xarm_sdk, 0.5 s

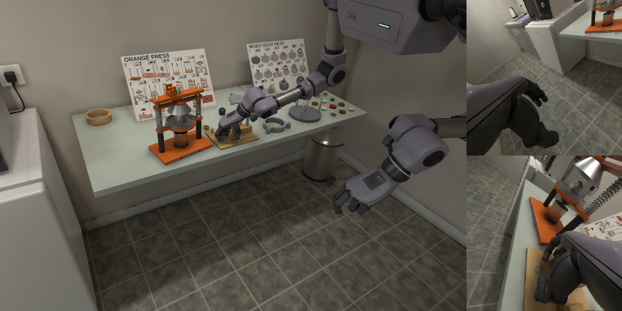R 332 -337 798, 0 0 -100, 96 -29 0, 15, tips 15 25 108, 23 67 109, 5 43 75, -11 40 66, -27 38 60. L 200 256 947, -14 -15 -98, -99 10 12, 59, tips 15 -9 124, 24 -84 125, 5 -84 126, -11 -40 66, -27 -37 60. Base. Camera 713 649 1479, -31 -75 -58, -94 35 6
right.set_servo_cartesian([331.6, -337.1, 797.9, 179.9, 0.2, 73.1])
right.set_gripper_position(132)
right.move_thumb(15.5, 25.3, 108.4)
right.move_index(22.7, 66.9, 109.3)
right.move_middle(5.0, 43.5, 74.6)
right.move_ring(-11.3, 40.1, 65.6)
right.move_little(-27.0, 37.6, 59.5)
left.set_servo_cartesian([200.2, 255.8, 947.4, 172.8, -9.5, -94.6])
left.set_gripper_position(526)
left.move_thumb(15.1, -9.5, 124.3)
left.move_index(23.9, -83.9, 125.4)
left.move_middle(5.0, -83.9, 125.7)
left.move_ring(-11.3, -40.2, 65.9)
left.move_little(-27.0, -37.2, 59.7)
base.move(0.0, 0.0, 0.0)

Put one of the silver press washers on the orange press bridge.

right.set_servo_cartesian([332.2, -336.4, 786.6, 179.8, 0.2, 73.0])
right.set_gripper_position(124)
right.move_thumb(15.5, 27.0, 108.2)
right.move_index(22.7, 65.4, 109.2)
right.move_middle(5.0, 43.5, 74.1)
right.move_ring(-11.5, 40.0, 65.7)
right.move_little(-27.0, 37.5, 59.6)
left.set_servo_cartesian([200.2, 255.8, 947.5, 172.8, -9.6, -94.7])
left.move_thumb(15.0, -9.7, 124.3)
left.move_index(24.1, -84.3, 125.4)
left.move_middle(5.0, -83.8, 125.7)
left.move_ring(-11.6, -40.8, 65.2)
left.move_little(-27.1, -37.2, 59.4)
